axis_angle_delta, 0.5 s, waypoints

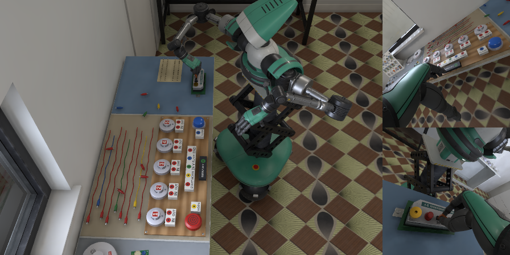R 330 -231 82, -5 5 -100, -66 74 8, 0, tips 17 39 124, 16 55 125, 6 45 63, -10 43 56, -22 42 51. L 359 375 245, 0 0 -100, -97 26 0, 96, tips 15 12 123, 21 -106 124, 4 -106 125, -13 -107 122, -28 -104 102. Base. Camera 1049 1259 1563, -26 -59 -77, -89 45 -4

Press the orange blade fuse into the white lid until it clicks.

right position: -0.2 -0.1 0.2; rotation: -0.17 -0.18 0.97 17.5; thumb: 0.0 0.7 -0.2; index: 0.1 -0.7 -0.2; middle: 0.0 -0.1 0.0; ring: 0.0 0.0 0.1; little: 0.0 0.0 0.0
left position: 0.0 0.0 0.0
base: 0.0 0.0 0.0
